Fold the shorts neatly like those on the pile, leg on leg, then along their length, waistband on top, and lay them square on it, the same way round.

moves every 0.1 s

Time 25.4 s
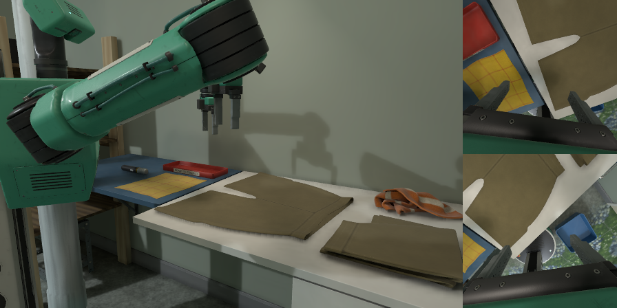C511 R494520455499600500537501407110e494481363 L478536542500600501537501407110e408493603

R499499500 L499499500
hold
B499500502
B497500504
B496500506
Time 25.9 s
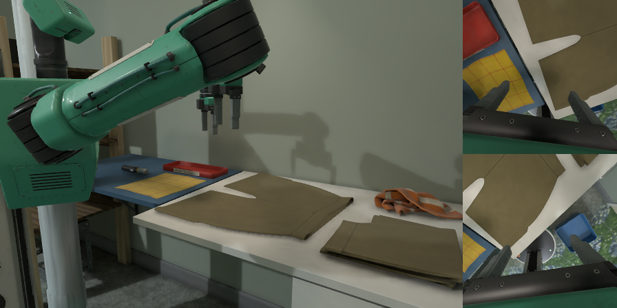C511 R493520456499600500537501407110e494481364 L478536543499600501537501407110e406493603

R498499499 B495500508
B493500510
B492500511
B492500512
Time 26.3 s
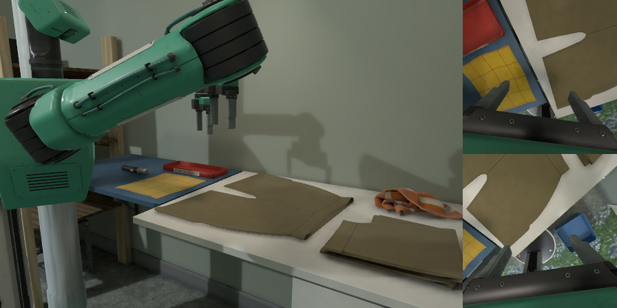C511 R490520458499600500540501408110e494481367 L472536545500600501540501408110e399493603

B492500513
B490500515
B490500515
B490500515
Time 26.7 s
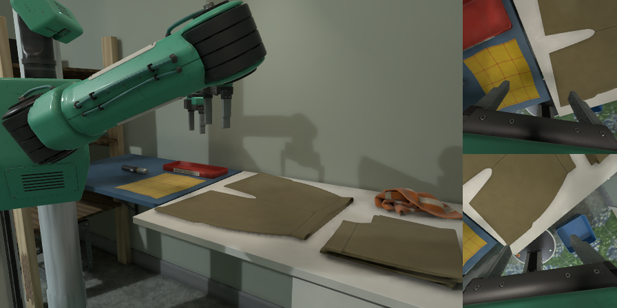C511 R486520462499600500544500410110e494481371 L464536548500600501544501410110e389493603

B490500516
B489499516
B490499515
B490500514
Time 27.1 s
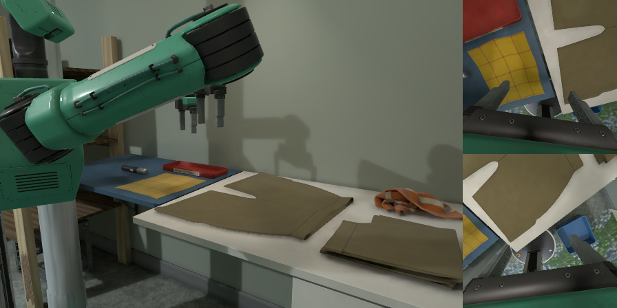C511 R482520466499600500548500412110e493481375 L455536550500600501548501412110e378493601

B491500514
B492500513
B493500512
B493500510
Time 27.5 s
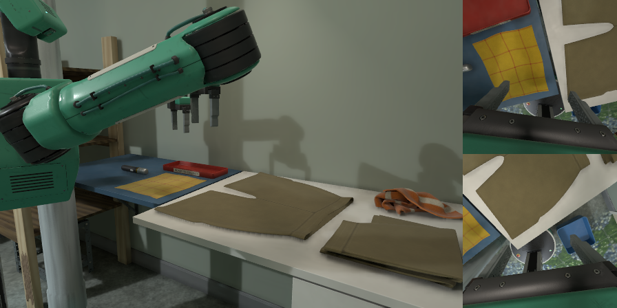C511 R478520469499600500552500414110e493481378 L448536552500600501552501414110e368493600

B494500508
B496500506
B497500505
hold
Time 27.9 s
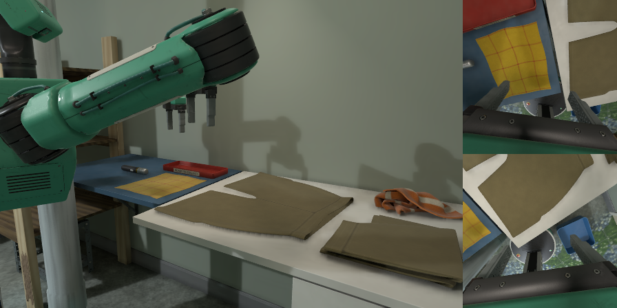C511 R475520470499600500553500415110e493481380 L444536553500600501553501415110e363493600

hold
hold
hold
hold
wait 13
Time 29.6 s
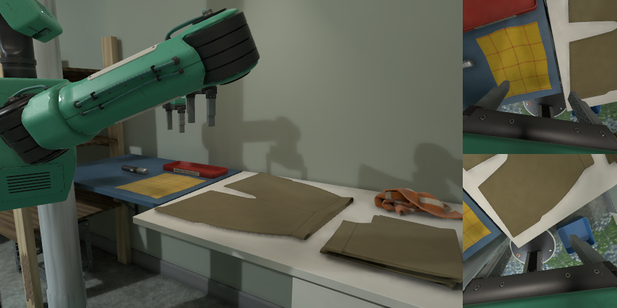C511 R475520470499600500553500416110e493481380 L444536553500600501553501416110e363493600

R507501496500504499500 L499503493500504500497
R516503493500508498500 L499507486500508500494
R522505491500510498500 L500510481500510500500
R524505490500511498500 L500511479500511500496
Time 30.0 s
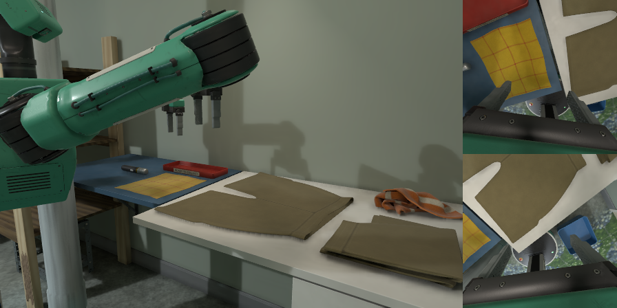C511 R481521468501600500545499411110e492482377 L444539548500600501545501411104e366494599

R526505489500512497500 L499512478500513500500
R527505489500513497500 L499512478500513500495
R529506488499514497500 L499513476500514500500
R531507488499515496500e499504492 L500514474500515500495
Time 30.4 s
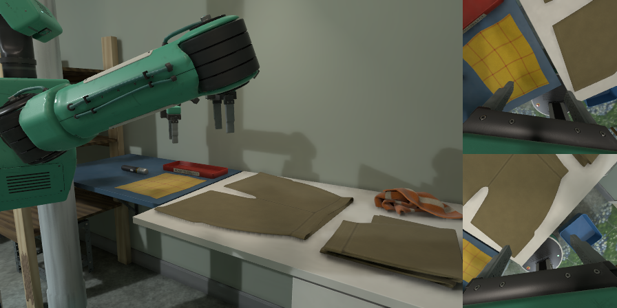C511 R494524463505600499526498404110e492485372 L444544538499600501526501404095e372497597

R532507488500515496500e498502492 L499515473499515500500
R533506487500516496500 L499515473499516500495
R533506486500516496500 L499515472500516499500
R534507486500516496500 L499516472500516499495e520504490
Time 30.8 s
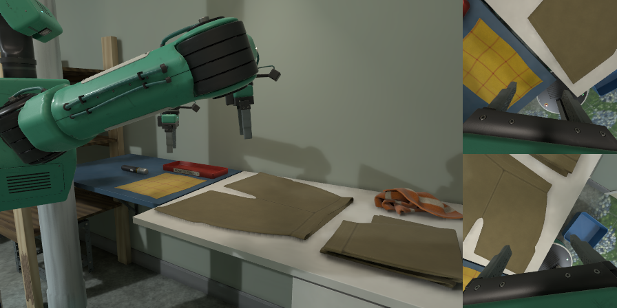C511 R509527458510599497502497400110e491487368 L444551526500600501502501400085e380500594

R535508486499517496500 L499516471500517500500
R534507487499516496500 L500515472500517500495
R533506487500516496500 L500516473499516500500
R533506487500516496500 L499516473499515500495
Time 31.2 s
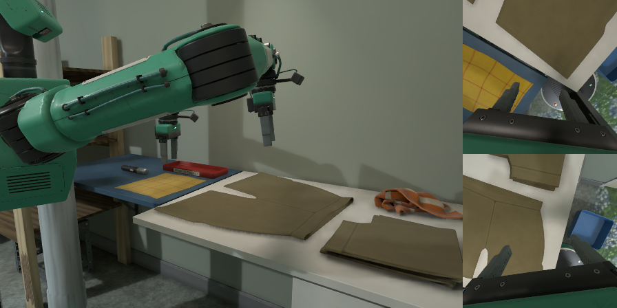C511 R525531452513599493477496403110e492489367 L445559514500600500477500403075e389503589

R532506487499515496500 L498515474500515500500
R530506487499515496500e501500503 L499514474500515500496
R528505488500514496500 L499513476499514499500
R527504489500513496500 L499513478499513499497
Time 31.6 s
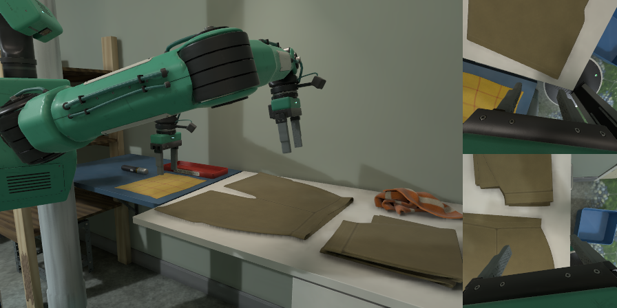C511 R539534446516598489455497411110e492490367 L445566502500600500456500410066e397506584

R525505490500512496500 L498512479500513500500
R523504491500511497500 L499511480500512500497
R520504492499510497500 L499510483500510500500
R517503493499509497500 L499509485500509500500
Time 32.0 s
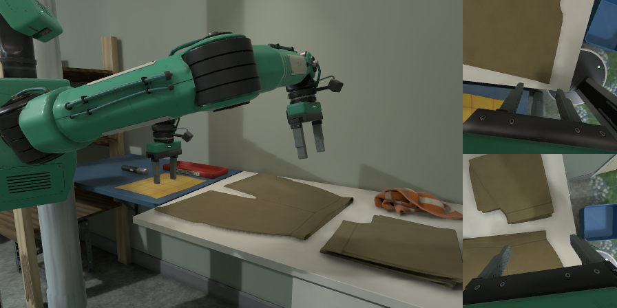C511 R550537442518597485440499420110e493491369 L445571493500600500440500420060e404510578

R509501497500505498500 L499504491
L499500497499502500500
hold
R498497500500500500500
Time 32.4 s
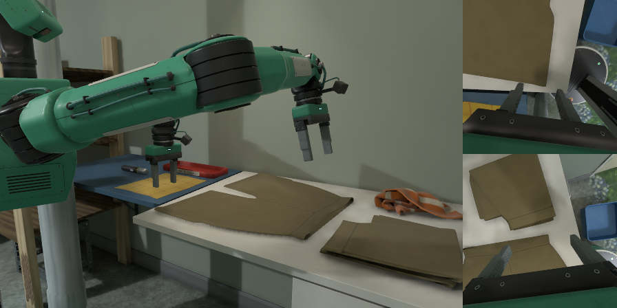C511 R553537441519597485437500423110e493492370 L445572491499600500436499423060e406511576

R499498500
hold
hold
hold
R498498500 L498499501
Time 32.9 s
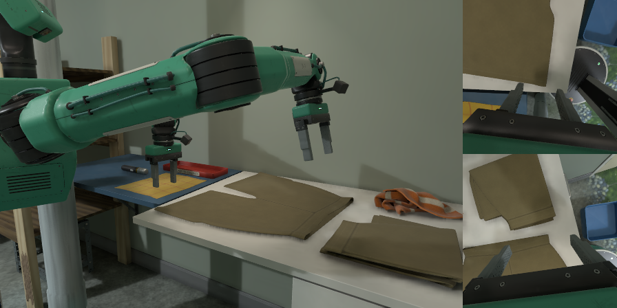C511 R553537441519597485437500423110e493492370 L445572491499600500436499423060e406511577

R497497501 L497499501
hold
hold
hold
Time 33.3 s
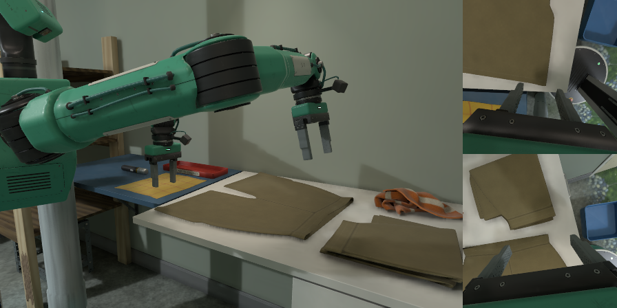C511 R552537441519597485437500423110e493492370 L444572491499600500436499423060e405511577

R496509501501500501495 L499501500
R493519502502500502489e502507500 L499503500500499499500
R492525503502500503500e502508500 L499505499
R491527504502500503492e502509500 L498505499
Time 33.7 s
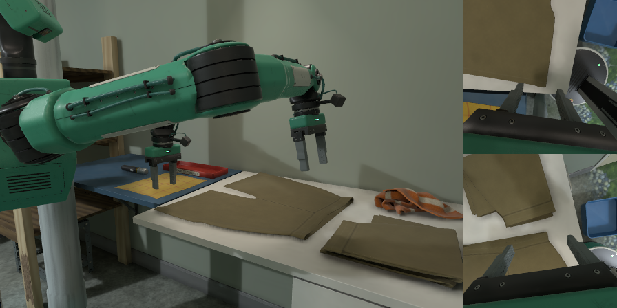C511 R550546442515598487437500423091e494494369 L444574491500600500437500422060e406512577

R491528504503500503500 L498506500e500501500
R491529504503500503492 L498507500500499500497
R491530503503500504500 L499507499
R491531503504500504491e503511500 L499508499
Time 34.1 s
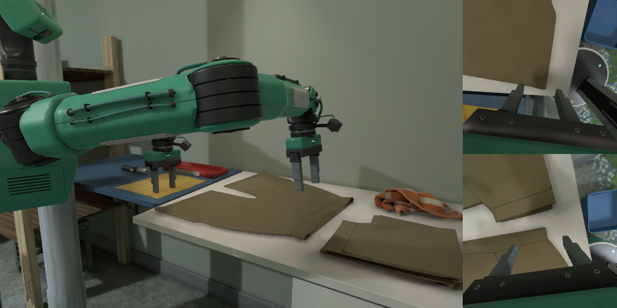C511 R547559444510599492437500423075e494500368 L444577491500600500438500422057e406513576

R492531503504500504500 L499509500
R493530503503500504492 L498510500500499500500
R494529503503500504500 L498511500
R495527503504500504494 L499510500
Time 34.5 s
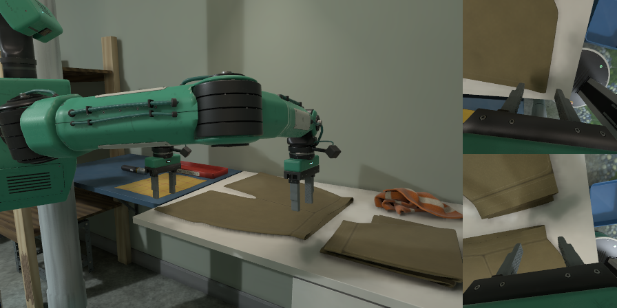C511 R545573445504600497436500423060e495505367 L444582491500600500438500421057e406515576

R495525501504500504500 L499509500
R496524500503500503500 L499510500500499500500
R498522500 L499510500
R499519500e502505505 L499510500
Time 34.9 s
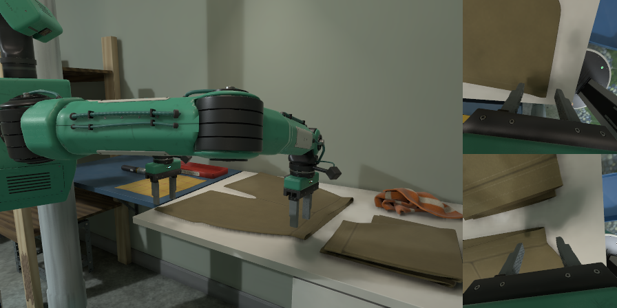C511 R544584445500600500436500423060e495511367 L444587490500600500439500421057e407518576

R499516501 L499509500
R499514501 L498509500
R498512500 L498508500
R498510500 L499507500
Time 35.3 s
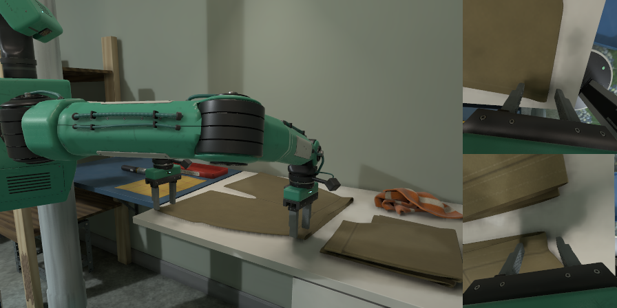C511 R544591445500600500436500423060e496513368 L444591490500600500439500421057e407521576

hold
hold
hold
R498501501 L499501501
R499502501 L499503501
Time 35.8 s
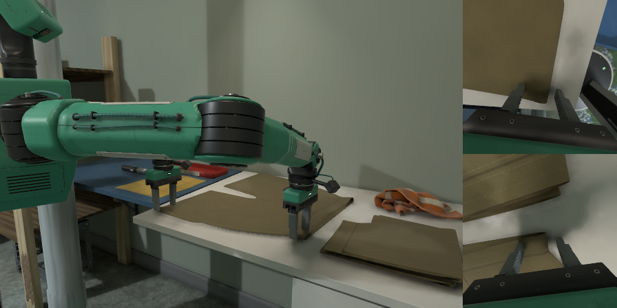C511 R544592445500600500436500423060e496513368 L444592490500600500439500421057e407521576

R499503501 L499504501
R498503501 L499504500
R498503502 L499503500
R498504502 L499503500
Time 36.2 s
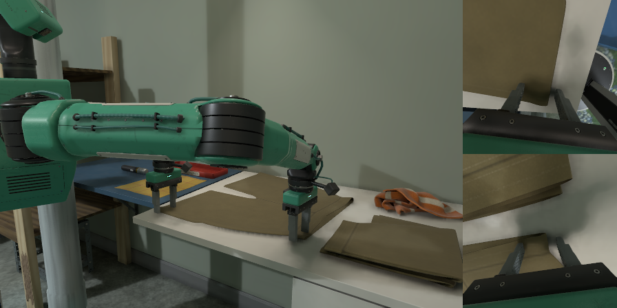C511 R544593446500600500436500423060e496514369 L444594491500600500439500421057e407523575

L499502501
hold
hold
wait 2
R498504500 L499500500
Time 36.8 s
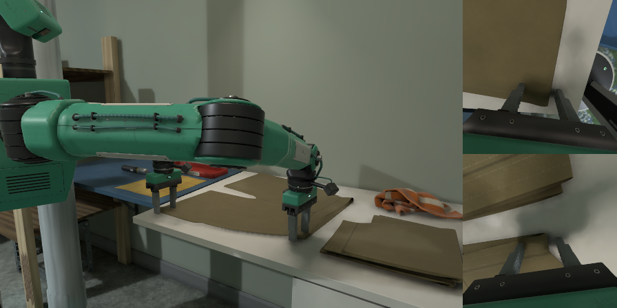C511 R544593446501600501436501423060e496514369 L444594491500600500439500421057e407523575

R498505500 L499501500
R498506500 L499502500
hold
R498506500
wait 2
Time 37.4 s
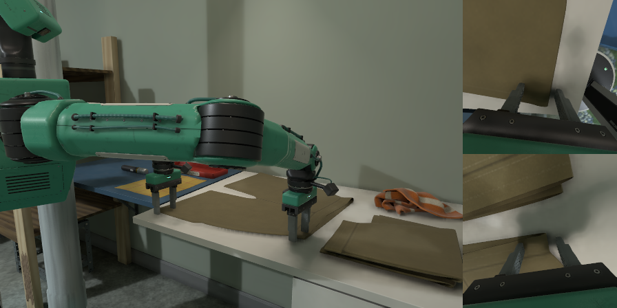C511 R544593446501600501436502423059e496514369 L444595491500600500439500421057e407523575

R498505500498500501495 L499501501500500500493
R498503500498500501489 L499501501500500500488
hold
R497502498499499502494 L498501499499500501490
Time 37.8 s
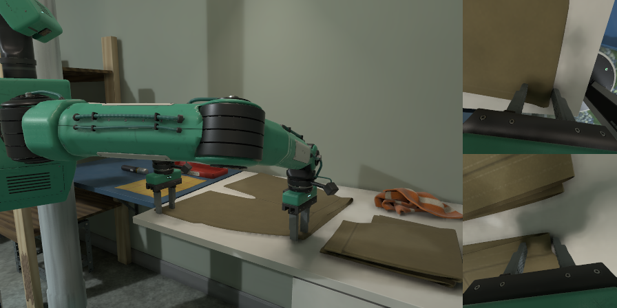C511 R544593447501600501436501423043e496514369 L444595491501600500439501421037e407523575

L498501500499500501490
R498502499499500501500 L498501500500500501504
L498501500500500500500
L499501500
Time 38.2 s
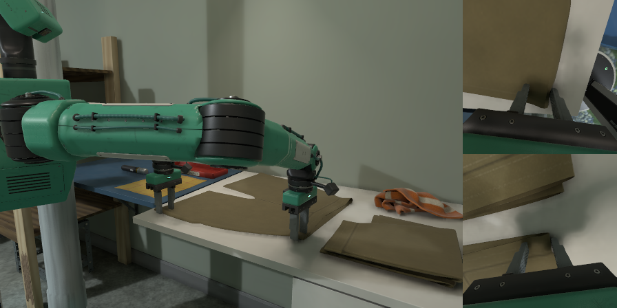C511 R544593446500600501437501423043e496514369 L444595491500600500439501421040e407523575

hold
R498502499499500500490 L499501500499500501491
R498502499499500500490
L498501500500500500503
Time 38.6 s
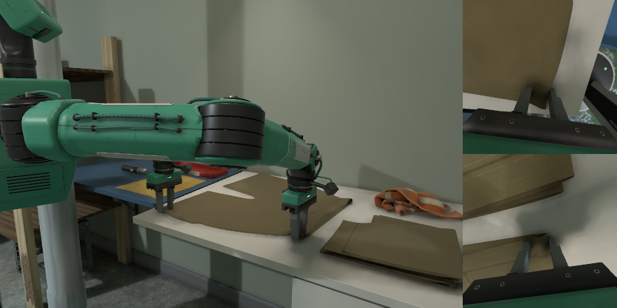C511 R544593446501600501437501423034e496514369 L444595491500600500439500421031e407523575

R498502498499500501503
hold
L499501500
R499502499499500500490 L499501500499500500491
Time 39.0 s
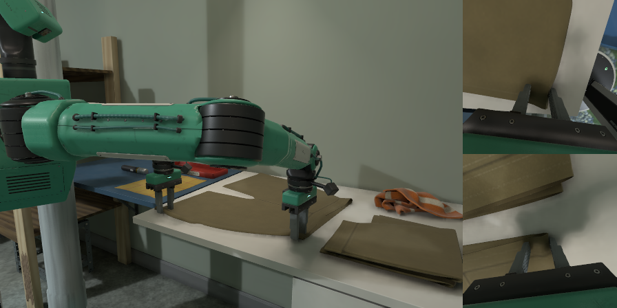C511 R543593446500600501437501423037e496514369 L444595491500600500439501421034e407523575

R499502499499500500490
R499502499499500501490
R499502499499500501504 L498501500500500501503
hold
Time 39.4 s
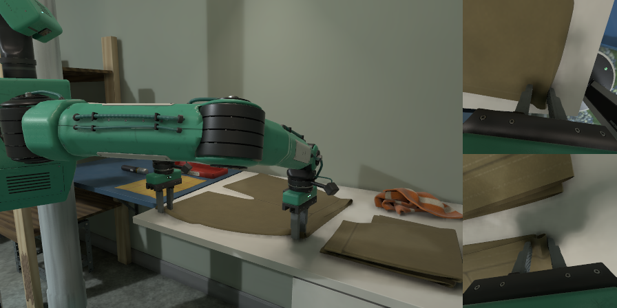C511 R543593446500600500437500423031e496514369 L444595491500600500439500421028e407523575

hold
R499502499499500500490 L499501500499500500491
R499502499499500500490
L499501500500500500503
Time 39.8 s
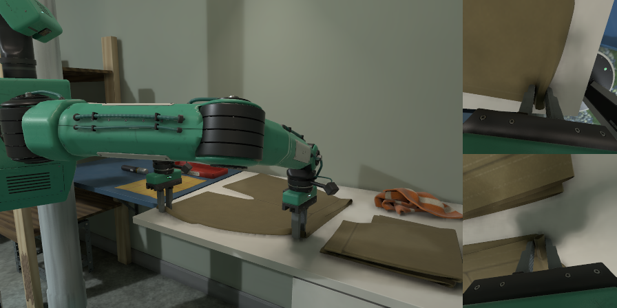C511 R544593446500600500437500423021e496514369 L444595491500600500439500421021e406523576

R498502499500500500503
hold
R499502499
R499502499499500500490 L499501500499500500491
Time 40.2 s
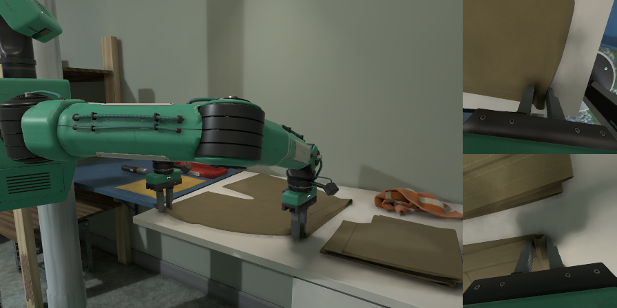C511 R543593446500600501437501423024e496514369 L444595491500600500439500421023e407523575

hold
R499502499499500500493
R499502499499501501503 L498501500500500500503
R499502499499501501494 L498501500500500500496
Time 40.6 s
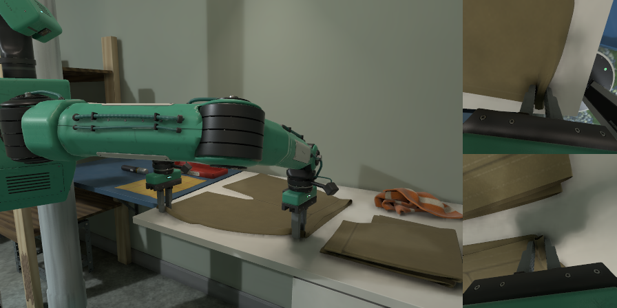C511 R543593446500600500436500423019e496514369 L444595491501600500439500421018e407523575

R499503500500500500491
hold
R499502499499500500503
R499502499499500500497 L499501500500500501493
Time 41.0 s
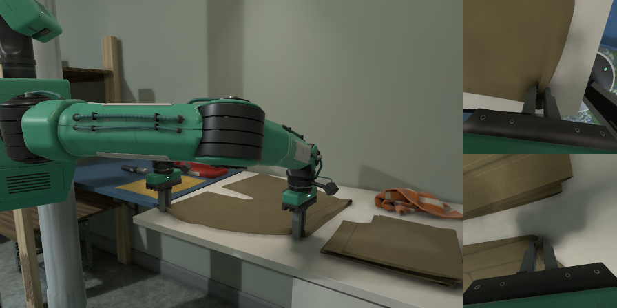C511 R543593446500600500436500423011e496514369 L444595491500600500439500421010e407523575

L499501501500500501493
L499501501500500500497
hold
L499501500500500500496
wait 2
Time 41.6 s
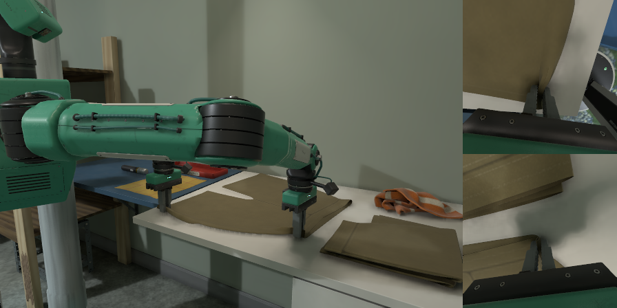C511 R543593446500600500437500423007e496514369 L444595491500600500439500421011e407523575

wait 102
R498499498 L498496500
R497495497 L497491499
R496491496 L497488498
R496488495 L496486496
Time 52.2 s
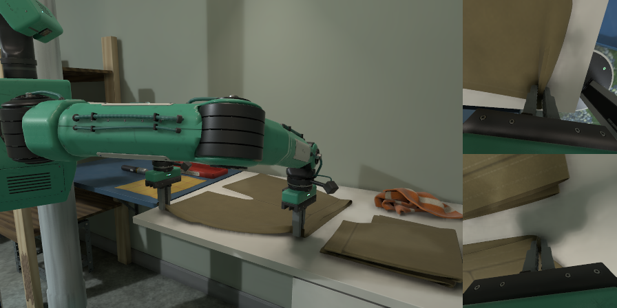C511 R543592445500600500437500423006e496514368 L444592490500600500439500421011e407522575

R495487495 L495484495
R494487494 L495484496
R493487493e497494493 L494483495
R492487492e497493493 L493482493
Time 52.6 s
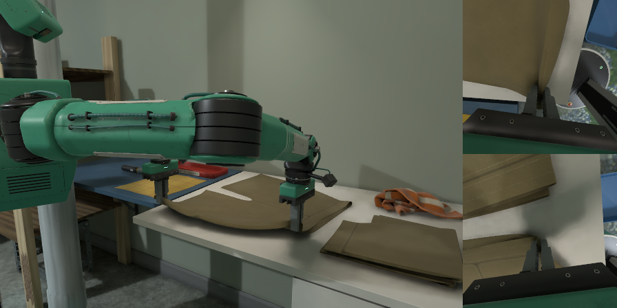C511 R541586443500600500436500423006e494512364 L442585488500600500439500421011e408518575

R490487489 L491481492
R489487487 L490480490
R486487485 L488479487e506485492
R484486482e491498481 L486478485e506485492
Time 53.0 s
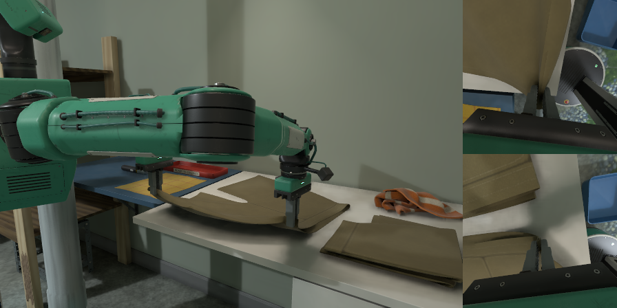C511 R536581437500600500437500423006e491510357 L438576483500600500439500421011e410513572

R483486480e489494480 L485477483
R481486479e488497479 L484477483
R481489478e486501477 L484479483
R482489479 L485479484
